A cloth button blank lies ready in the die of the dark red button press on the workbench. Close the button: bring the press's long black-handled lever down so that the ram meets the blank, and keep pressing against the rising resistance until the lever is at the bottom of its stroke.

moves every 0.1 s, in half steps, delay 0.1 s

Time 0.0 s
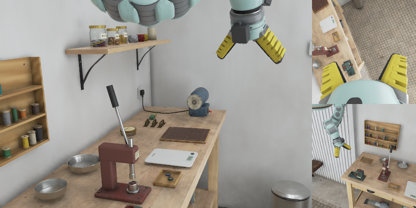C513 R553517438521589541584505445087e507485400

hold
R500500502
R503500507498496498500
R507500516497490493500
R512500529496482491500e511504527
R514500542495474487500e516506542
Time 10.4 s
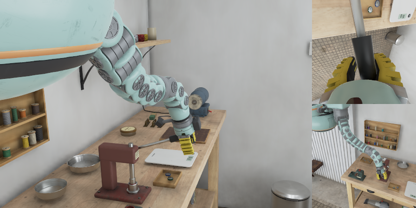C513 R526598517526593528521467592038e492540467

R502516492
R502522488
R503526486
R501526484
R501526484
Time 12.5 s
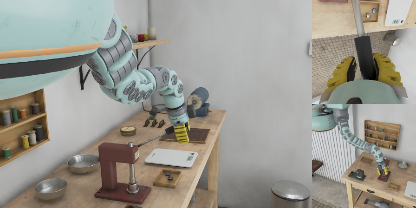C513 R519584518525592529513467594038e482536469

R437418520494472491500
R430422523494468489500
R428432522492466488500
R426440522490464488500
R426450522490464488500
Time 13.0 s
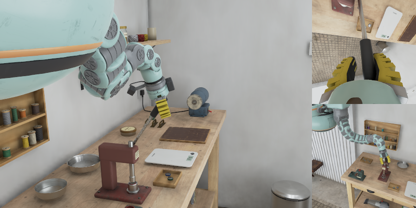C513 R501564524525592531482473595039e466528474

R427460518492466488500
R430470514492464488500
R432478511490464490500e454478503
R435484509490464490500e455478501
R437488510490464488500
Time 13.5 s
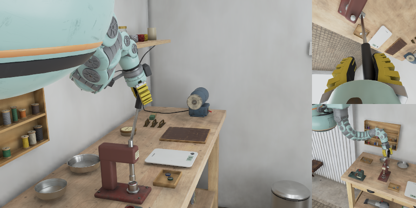C513 R483556528525591532451484586040e455522476

R440492512492464488500
R442496513492464488540
R444500515492464488540
R441504517490464488540
R441506519490464488540
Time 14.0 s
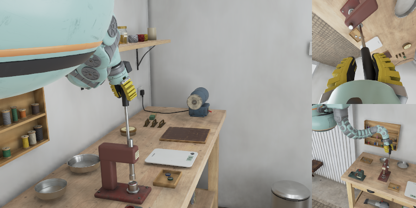C513 R468555532526591532426497567043e447520477

R443506521492466488540
R451506519496470491535
R464504515497476493500
R478490508498486498500
R489470504
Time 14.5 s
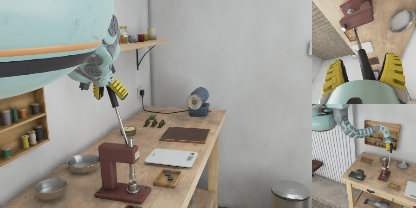C513 R457556536526591533413507548084e445518479

R496446507
R499430514
R506424522
R509428528
R511442527
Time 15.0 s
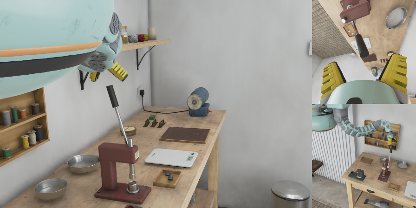C513 R458538541525590534412507548087e447506484

R510460522
R505480513
hold
hold
hold
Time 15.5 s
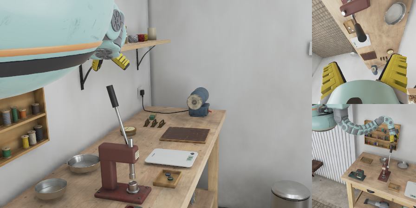C513 R459533543525591534412507548087e451500488

hold
hold
hold
hold
hold
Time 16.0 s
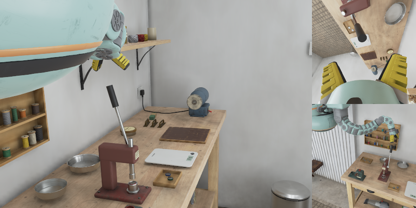C513 R459533543525591534412507548087e451500488

hold
hold
hold
hold
hold
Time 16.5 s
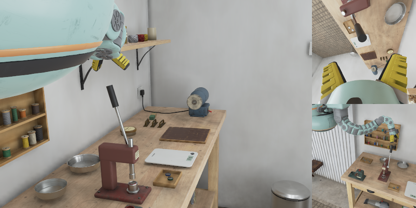C513 R459533543526591534412507548087e451500488

done
